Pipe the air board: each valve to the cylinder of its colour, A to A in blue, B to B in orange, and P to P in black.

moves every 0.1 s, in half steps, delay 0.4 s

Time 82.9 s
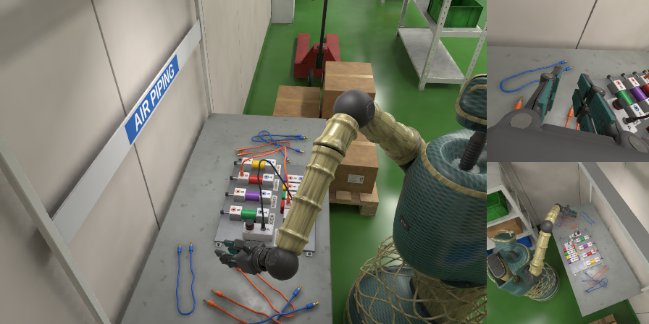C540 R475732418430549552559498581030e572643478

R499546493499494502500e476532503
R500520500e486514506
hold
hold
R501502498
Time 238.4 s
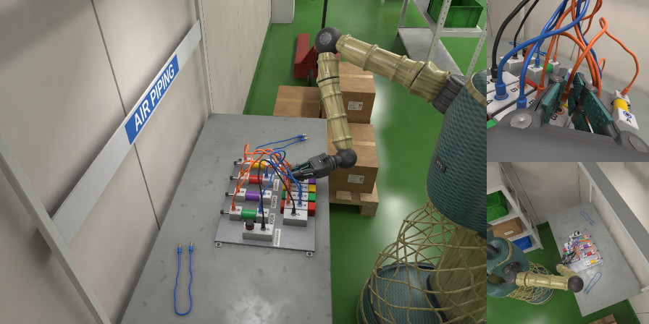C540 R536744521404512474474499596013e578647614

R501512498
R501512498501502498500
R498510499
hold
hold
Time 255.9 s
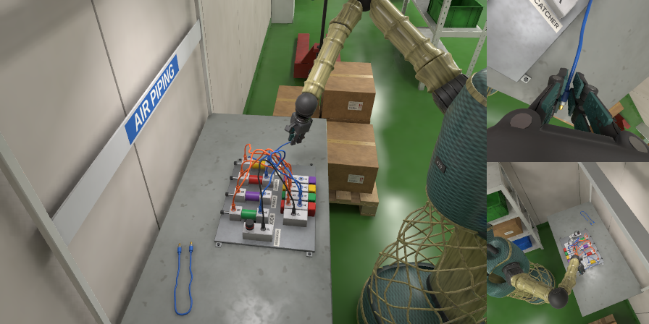C540 R546735574488592537470461587013e609601621

R513480437539532525500e421478338
R511494433537528533500e423494337
R509506428532524542500e427508335
R510516426525518552500e438518343
R509520423515508558500e454522356
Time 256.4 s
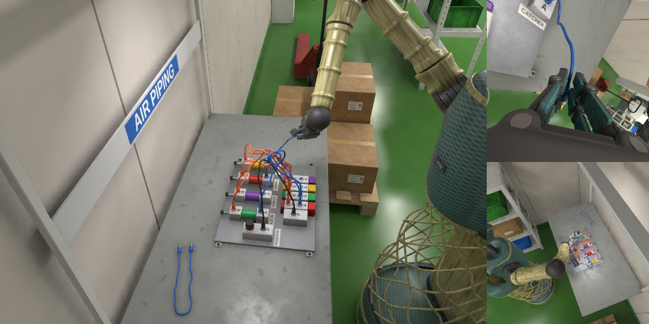C540 R551721558490573568500432573013e595588592

R509520428505496559500e469522370
R507518431498486560500e479522382
R506518438495480561500e481528390
R505518444492478557500e485536392
R501518451492476557500e484544394
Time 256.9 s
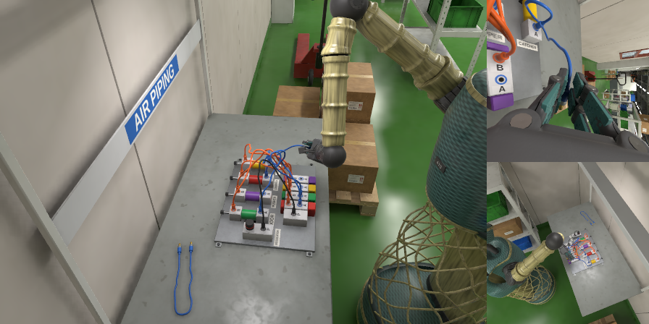C540 R553725535471545584548431554013e575592542

R498520456492474557500e481560395
R497524462492472554500e480576397
R494528469492474554500e477590402
R491532479493476551500e477602415
R485538490494480545500e477604436
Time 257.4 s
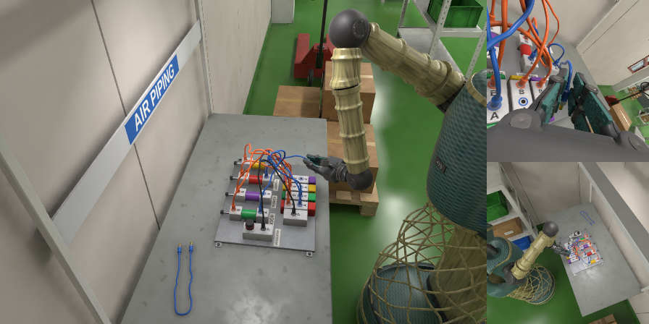C540 R553729521437526573564463568013e571600518

R481542501497486532500e478590461
R476542510499492520500e482576483
R481532510499496511500
R493516505
hold
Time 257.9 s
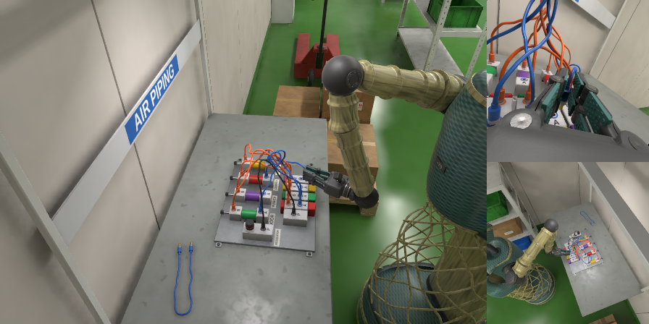C540 R550740516417494555555498583013e563628493

hold
hold
hold
R500504500
R502510501
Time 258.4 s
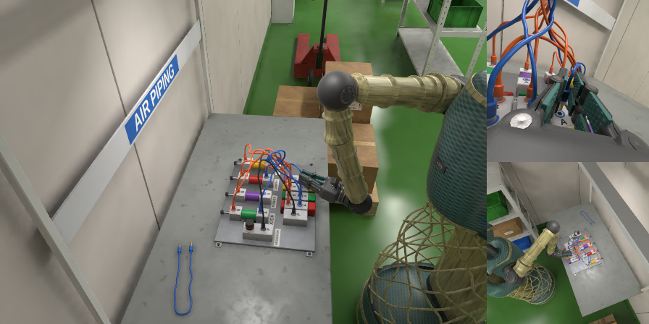C540 R547744517416491553554501584013e562634492

R502514501
R500514500
R500512500498500499500
R500510500
R500508500
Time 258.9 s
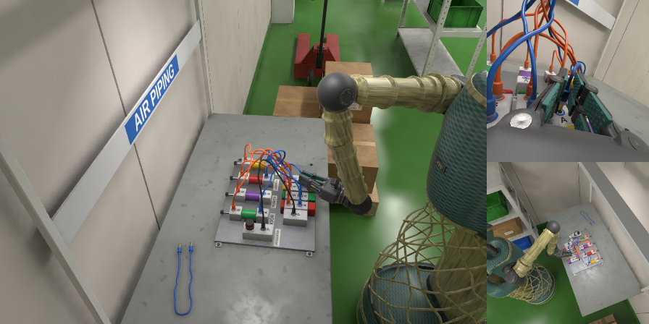C540 R547746517416491554554501584013e561637491

hold
hold
R500516500497500496500
R500526500e492520507
R500526500497500496500
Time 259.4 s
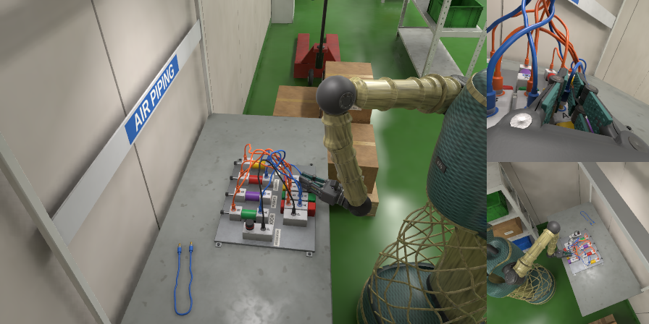C540 R547748517416491554554501584013e561638491

R500526500495500493500
R500526500
R501522498
R501508498499500497500
R500500500500500500500
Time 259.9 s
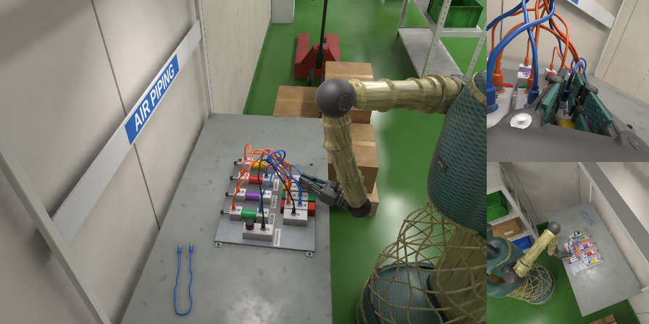C540 R547749517416490554554501584013e560640491

R500496500502500501500
R500492500
R500492500501500503500
hold
hold
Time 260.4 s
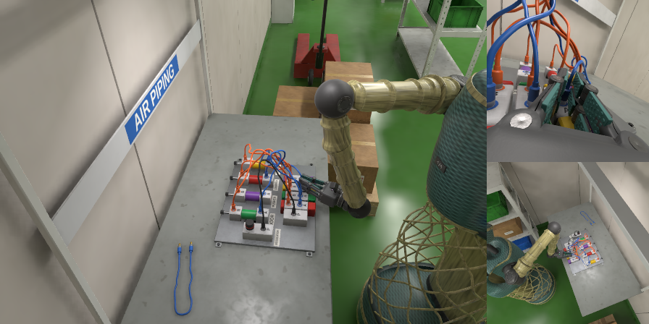C540 R547750517416491554554501584013e560641491

R500492500503500504517
hold
hold
hold
R510496494499502497500
R531486480496504491500e502474508
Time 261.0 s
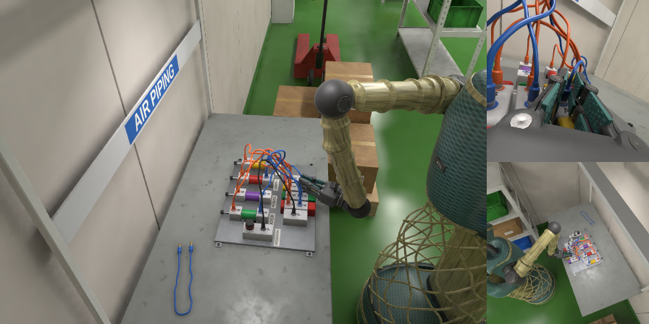C540 R547750517416490554554501584018e560641491

R544474473491510484500e506452523
R541468474486518475500e507428542
R532452474481524467500e512396572
R524424472474528464500e524366608
R515400476473528465500e538352633
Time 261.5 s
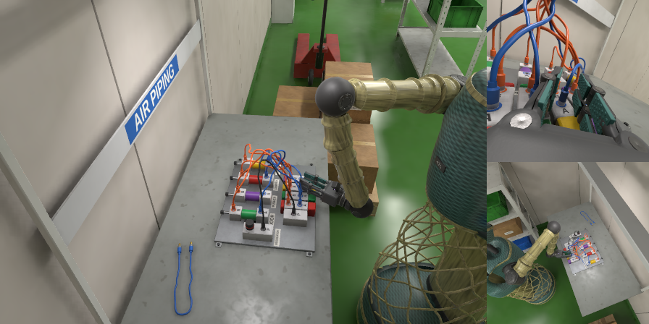C540 R550748515417493555555501583030e561638491

R499382488475524471500e552358645
R486376501476520476500e564372649
R475376514479520480500e571392648
R463382523480520483500e572418651
R453388529477520483500e571442653
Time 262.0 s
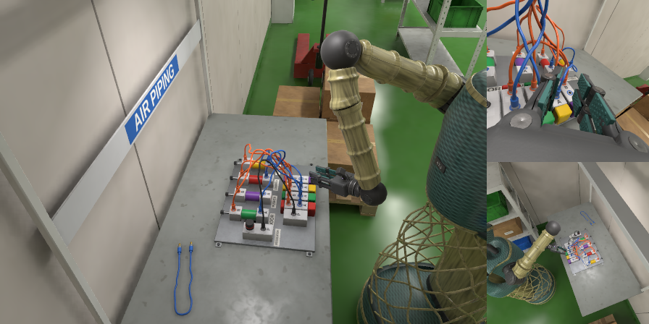C540 R558730508434528570572497569030e567608514

R439406533470526484500e558472646
R423430534462532482500e538504638
R419460529459534483500e516528615
R426488524459534487500e501542591
R443508517464530492500e495544570
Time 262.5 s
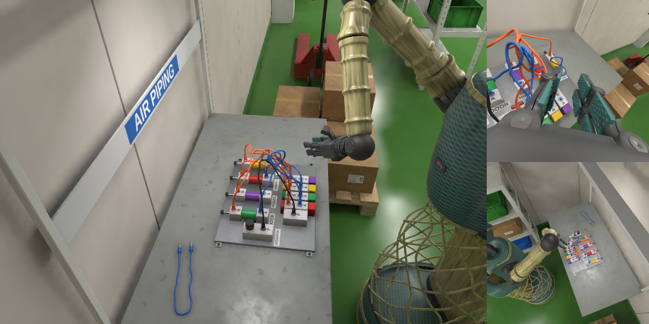C540 R551697512456555571583495555030e586581556

R465520511471524496500e493540553
R484520505480516499500
R494510499
hold
R502500496500500500500
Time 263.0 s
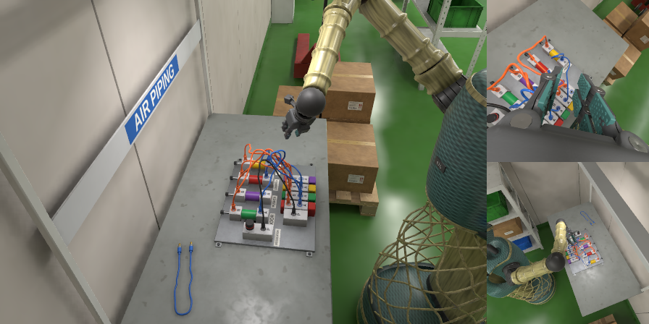C540 R531688520486583554596499528030e590588585

hold
hold
hold
B500500501
R501498498 B500500507
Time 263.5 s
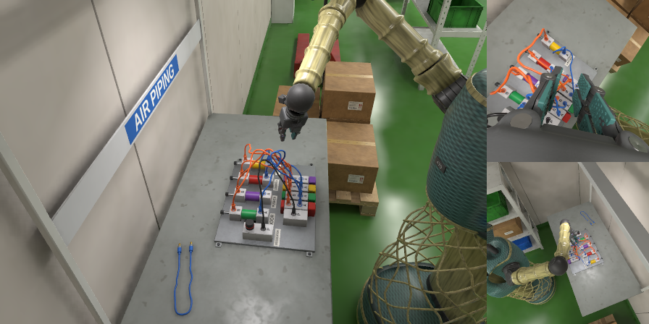C540 R529691521490588547598500521030e590592589

B501500519
R499500497 B502500532
B502500545
R499500493 B502500555
B502500563
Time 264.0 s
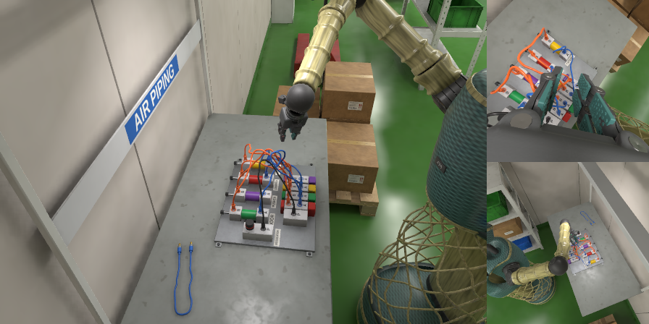C540 R529691518489588547598500522030e587592586

B503500569
B503500573
R499500497 B503500573
B504500571
B504500567
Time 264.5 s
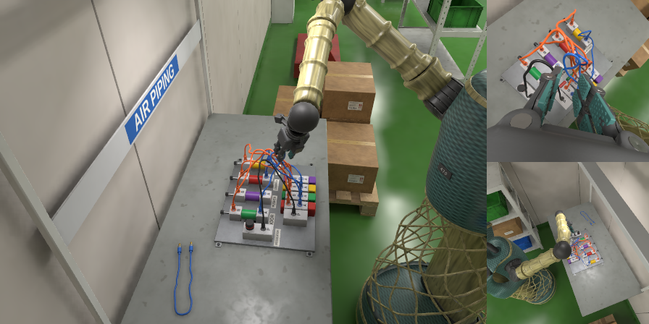C540 R524691483480588544591500541030e565592558

B503500561
B502500552
B502500541
R501498503 B501500528
R498500504 B501500515
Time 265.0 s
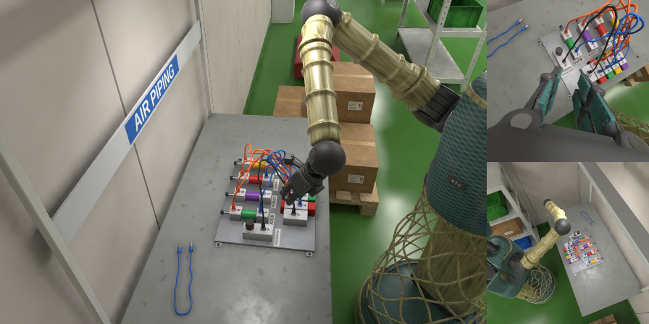C540 R527691438470588538578500562030e550592527

R499500506
hold
hold
hold
hold
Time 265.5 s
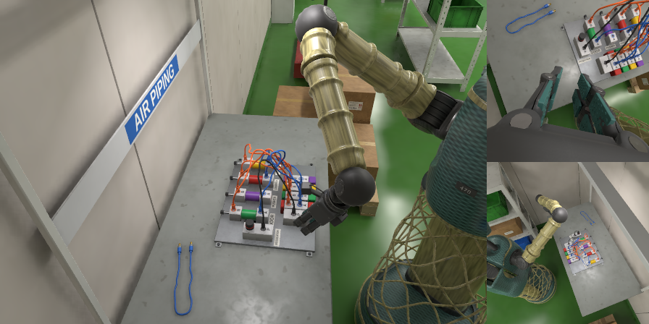C540 R534691415465588533569500572030e545592505

R477514508505506503500
R449528518512514504500
R425544526513518505500e482528479
R409554531515520506500e475538478
R401560538517522507500e477542472
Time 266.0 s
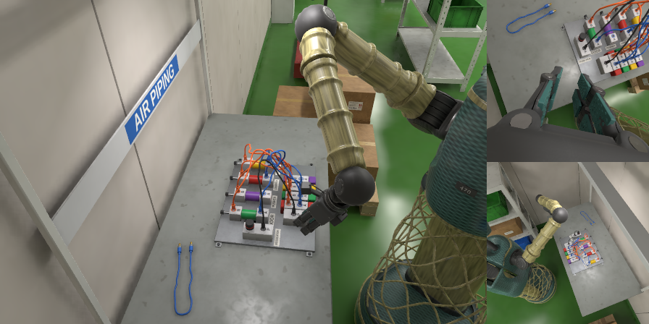C540 R533691415465588534569500572030e544592505

R396562538516522508500e477544467
R397562536516520508500e476548465
R397562536518520509500e477552463
R396562538518518509500e476558460
R396562538517518511500e477562458
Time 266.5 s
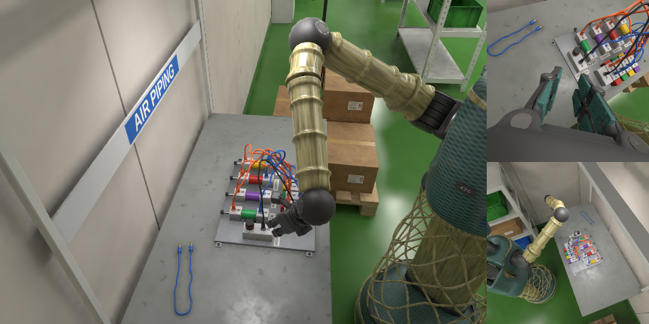C540 R509705424470580552582494557030e538602498

R396562538515518510500e478566457
R397564536515518510500e479574455
R397562536515518510500e481582451
R397562536517516511500e483592450
R398564539517516511500e486602450
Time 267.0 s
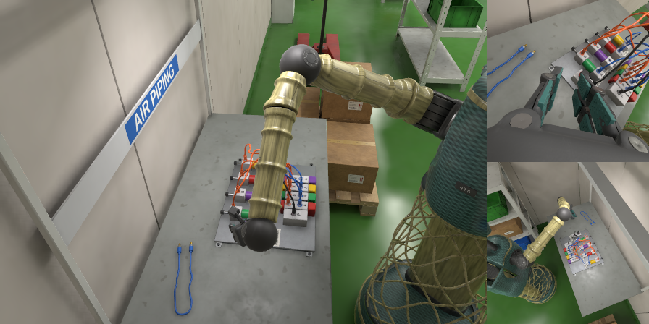C540 R483720434475569568591493541030e533615490

R402566536515516510500e488616446
R412564533515516510500e495624445
R425564526515514510500e502636445
R452560518511510508500
R479552509508504506500
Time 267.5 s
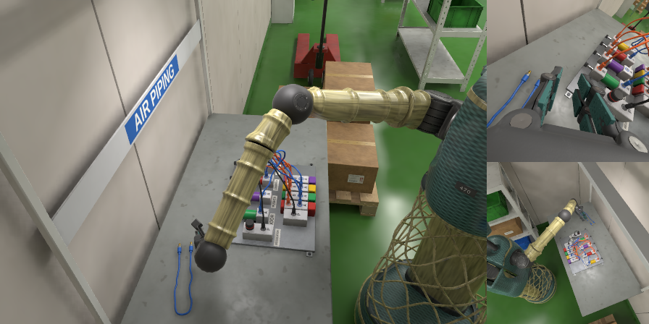C540 R452740446485555582598495520030e527647473

R496530503504500505500
R501510498
R502500496
hold
R501500498
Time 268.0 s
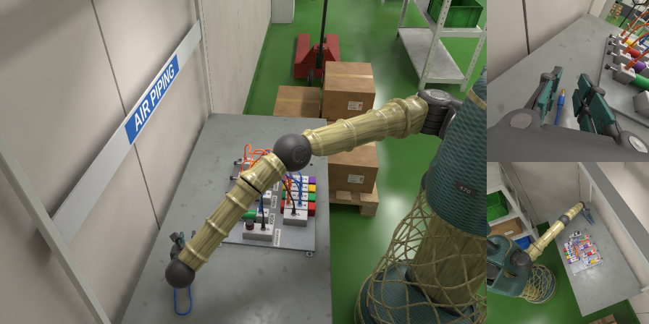C540 R438755451492546589600500509030e528672464

R501514498500502500500
R504532497
R504536500
R502528501
R500516504499502502500
